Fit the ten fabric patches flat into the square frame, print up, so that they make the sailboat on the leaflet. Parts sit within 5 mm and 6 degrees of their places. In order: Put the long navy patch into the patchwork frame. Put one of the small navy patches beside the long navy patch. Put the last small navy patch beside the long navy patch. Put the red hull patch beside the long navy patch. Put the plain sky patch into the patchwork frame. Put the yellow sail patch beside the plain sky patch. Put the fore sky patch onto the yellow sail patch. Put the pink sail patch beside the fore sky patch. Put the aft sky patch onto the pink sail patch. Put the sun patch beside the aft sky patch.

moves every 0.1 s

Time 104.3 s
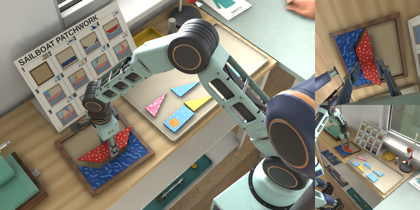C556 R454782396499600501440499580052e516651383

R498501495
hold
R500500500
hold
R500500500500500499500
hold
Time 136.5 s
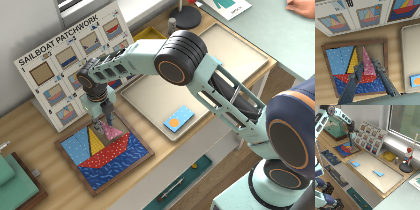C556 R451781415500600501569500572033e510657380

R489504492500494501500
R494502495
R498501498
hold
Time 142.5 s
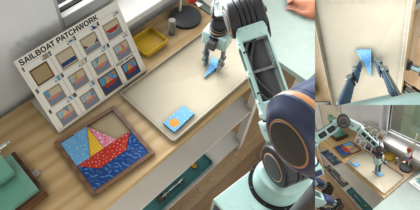C556 R551787487500600501583501445042e550662418

hold
R499500500
R499499500
R500493500
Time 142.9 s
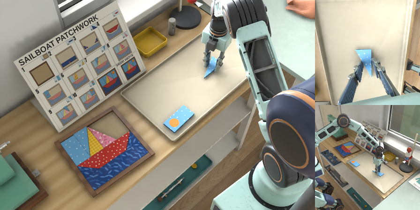C556 R551787487500600501584501445033e550662418

R499487499
R492488494500496500500
R482492488500492499500
R469493479500487499500
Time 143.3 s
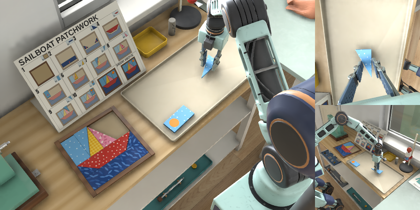C556 R545782483500600502588501452033e548658415

R460492472500483499500
R452491466499479500500
R445492462499476500500
R443494461499475500500
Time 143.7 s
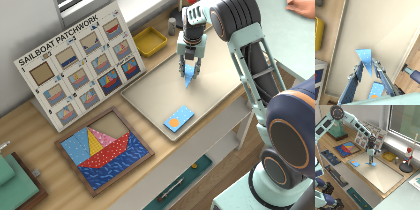C556 R523778468500600501599500483033e541650406

R441495459499475500500
R443497460499475500500
R443498460500475500500
R442500460500475500500
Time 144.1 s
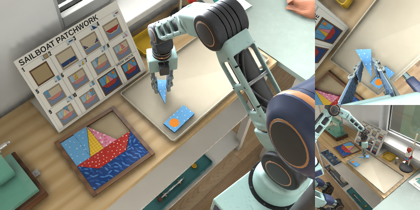C556 R501777453500600501599500517033e532647396

R443502460499475500500
R443504460499475501500
R441505460499475501500
R441506460500475501500
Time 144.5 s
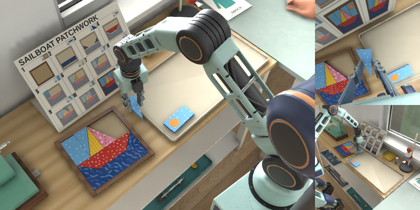C556 R476778436500600500586500552033e522650389

R443508461500475501500
R451507466500479501500
R461506473500485501500
R474504482500491500500
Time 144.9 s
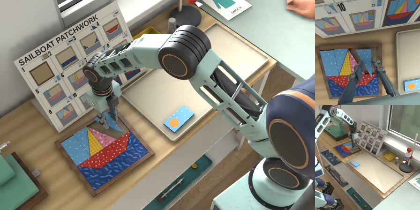C556 R453782420500600500564500577033e512657384

R483502489500496500500
R490501494
R497501497500500501500
hold
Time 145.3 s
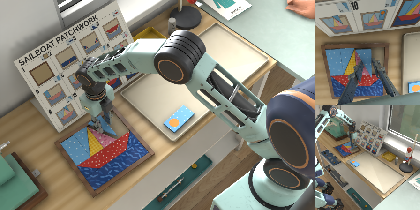C556 R449782418500600501563500578033e510659383

hold
hold
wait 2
R499503501498500498500
R499506502496500497500
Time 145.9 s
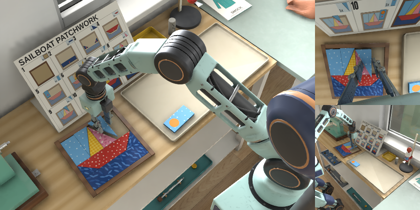C556 R449782418500600500563500578033e509660383

R499508502496500498500
R499506501
R496503499
R494502498501500500500
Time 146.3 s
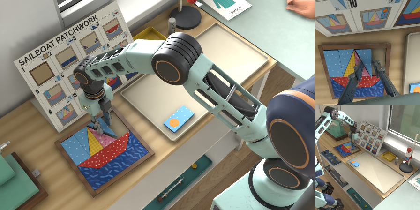C556 R448785418502600496563502578033e508664386

R496502498502500501500
R499502499503500502500
R500501500503500503500
R500502500502500502508
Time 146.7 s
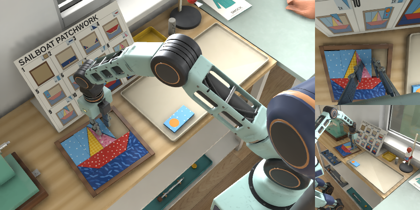C556 R447786418500600499563500578033e508662384

hold
hold
hold
R500499500
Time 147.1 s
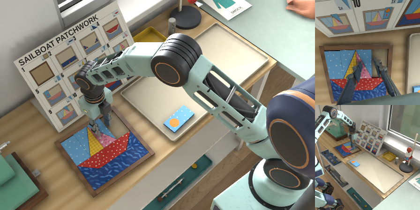C556 R447786418499600500563500578041e508662384

R500494500
R501488501500500500523
R508487501500495500500
R517489502500489500500
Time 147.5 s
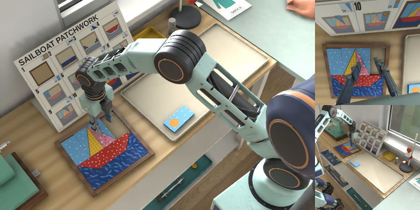C556 R450782418499600500558500581055e510659383

R527488504500483500500
R536486506500477500500
R545488508500471499500
R550491509500467499500
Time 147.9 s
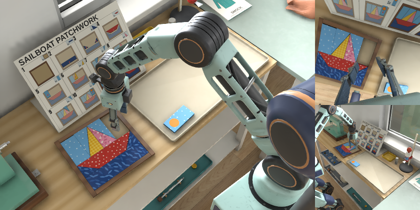C556 R466777421499600501525499597064e520649386

R552494509500465499500
R552496508500466499500
R553500508500466499500
R553503509499466499500
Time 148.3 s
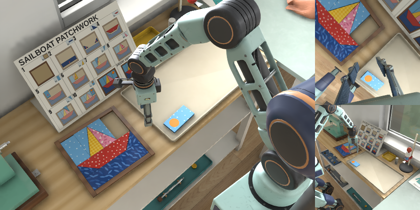C556 R486776424499600502480498598064e536640391

R553506509499465499500
R551508509500466499500
R544508507500472499500
R535507506500479499500
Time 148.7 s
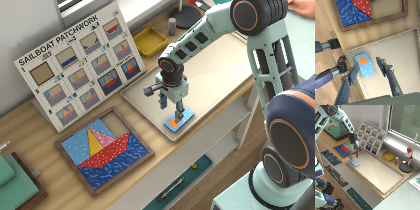C556 R510779428500600501434499575064e550638397

R524505504500488499500
R516504502500494500500
R508502501
R503500501
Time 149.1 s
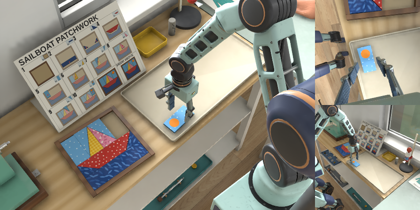C556 R516780428499600501427499569064e554637398

hold
hold
hold
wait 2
R500511500
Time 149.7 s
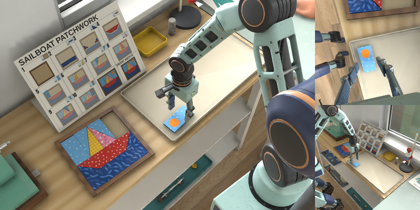C556 R516780429500600502427499569064e554637398

R500520500500501499500
R500518500
R499509500500500500485
hold
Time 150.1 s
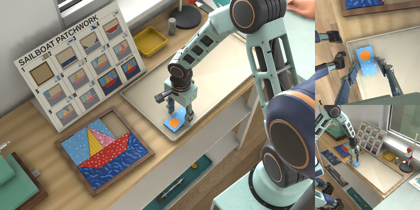C556 R516787428501600501428500569064e551641401

R500501500
hold
R500499500
R500493500
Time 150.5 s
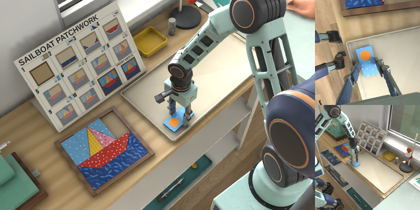C556 R516787428500600501428500569052e551641401

R499488500500501500500
R495488499500505500500
R488491499500510500500
R480492498500517500500
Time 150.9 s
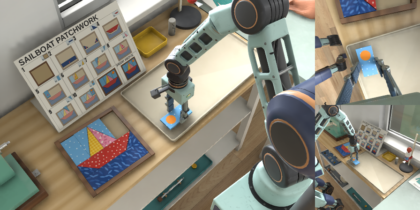C556 R512782428500600501436499577052e551639399

R474491497500523500500
R468490497500528500500
R463492496500532501500e474502486
R463495496500533501500
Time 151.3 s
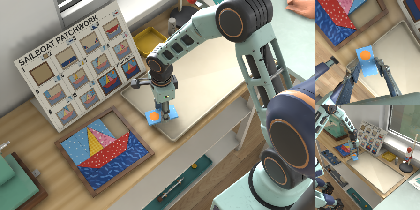C556 R498778427500600501475499597052e542639394

R461496496500534500500
R462498497500533500500
R462500496500533501500
R463503496500533501500
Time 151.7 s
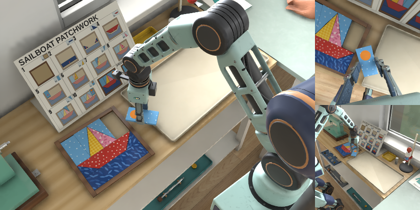C556 R481777425500600500525500597052e530643389

R462504496501533501500
R461507496500534500500
R463508496500533500500
R468508498500527501500
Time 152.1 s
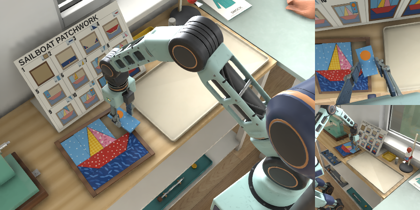C556 R465780424500600500568500573052e518651385

R475506498501519501500
R483504498501512500500
R489503498500506500500
R495502500500502501500
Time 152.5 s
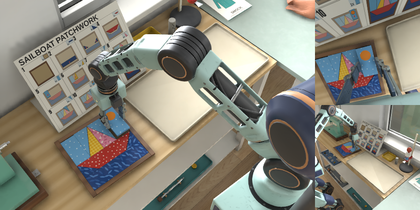C556 R458782423500600500578500562052e512656383

hold
R499500500
hold
R500500500500500500500
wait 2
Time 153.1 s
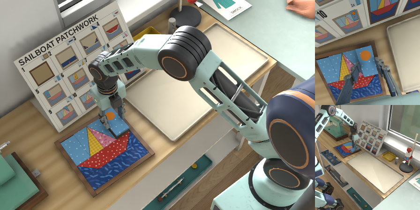C556 R458782423499600500579500562052e512656383

hold
R500503499503500499500
R500505498506500498500
R500506497505500498500
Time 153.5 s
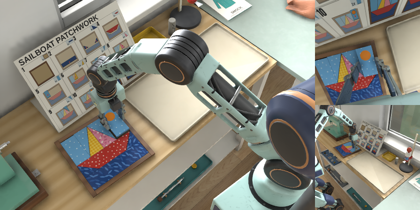C556 R457784422501600506579496562052e510656380

R500506499
R501504499
R500502497
R500501498498500501500
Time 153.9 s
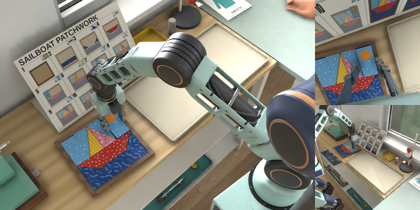C556 R458785422501600507579495561052e509656379

R500502500495500501500
R501503501495500501500
R500503501497500501508
R499502500
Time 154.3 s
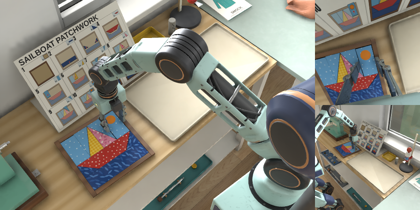C556 R458786422500600501579500562055e510658383

hold
R500500500
R500498500
R500493500
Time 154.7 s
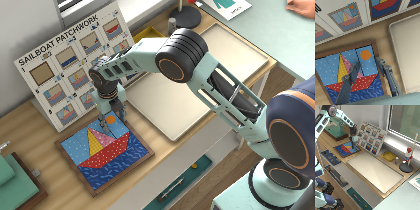C556 R458786422500600501579500562060e510658383

R501485500500500500540
R503465499500500500540
R505446498500500500540
R507436495500500500540
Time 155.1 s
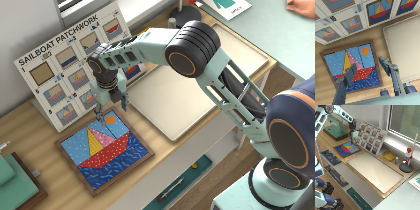C556 R459772422499600501579500562081e516649380

R510440493499500499540
R512465492499500499540
R513488491499501499529
R514500490
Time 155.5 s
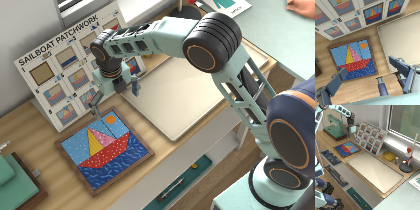C556 R464755418499600500579500561137e524639374

R514500490
R513500492
R510500494
R507500496
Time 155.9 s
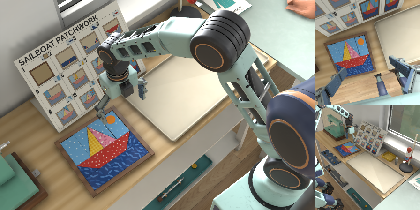C556 R469755414500600500579500561138e527635372

R504500497
R502500499
hold
hold
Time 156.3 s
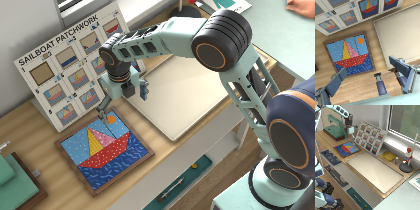C556 R470755414500600500579500561138e528635372

R500500500
hold
hold
hold
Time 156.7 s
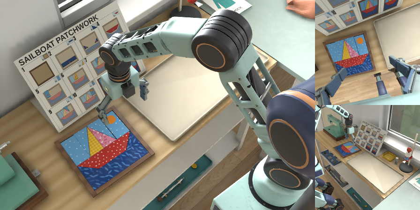C556 R470756414500600500579500561138e528635372

hold
hold
hold
hold
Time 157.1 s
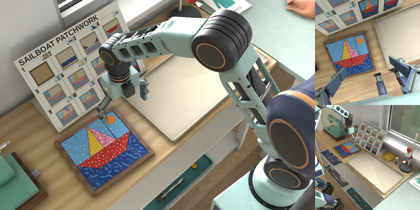C556 R470756414500600500579500561138e528635372

done
